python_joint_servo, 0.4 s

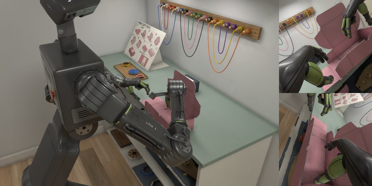R joints 43 31 -52 110 52 -69 -12, 457 -44 912, 16 -4 -99, 37 93 2, 92, tips 15 -7 124, 24 101 126, 7 100 125, -10 40 66, -21 39 59. L joints -17 28 -1 126 48 -35 -15, 416 179 897, 45 -34 -83, -77 33 -55, 47, tips 15 -16 125, 23 -78 125, 6 -78 125, -10 -40 66, -21 -39 60. Torso joints 461. Base. Camera -152 -862 1614, 40 76 -51, 88 -48 -2
right.servo_j([0.745, 0.548, -0.909, 1.916, 0.914, -1.210, -0.217])
right.gripper.move(0.092)
right.move_thumb(0.015, -0.007, 0.124)
right.move_index(0.024, 0.101, 0.126)
right.move_middle(0.007, 0.100, 0.125)
right.move_ring(-0.010, 0.040, 0.066)
right.move_little(-0.021, 0.039, 0.059)
left.servo_j([-0.305, 0.490, -0.013, 2.193, 0.844, -0.617, -0.260])
left.gripper.move(0.047)
left.move_thumb(0.015, -0.016, 0.125)
left.move_index(0.023, -0.078, 0.125)
left.move_middle(0.006, -0.078, 0.125)
left.move_ring(-0.010, -0.040, 0.066)
left.move_little(-0.021, -0.039, 0.060)
torso.move(0.461)
base.move(0.000, 0.000, 0.000)

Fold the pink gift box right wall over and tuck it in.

right.servo_j([0.746, 0.502, -0.923, 1.920, 0.839, -1.238, -0.130])
right.gripper.move(0.096)
right.move_thumb(0.015, -0.013, 0.123)
right.move_index(0.024, 0.106, 0.124)
right.move_middle(0.007, 0.106, 0.125)
right.move_ring(-0.010, 0.041, 0.065)
left.servo_j([-0.305, 0.491, -0.013, 2.192, 0.847, -0.615, -0.261])
left.move_index(0.024, -0.078, 0.125)
left.move_little(-0.021, -0.040, 0.060)
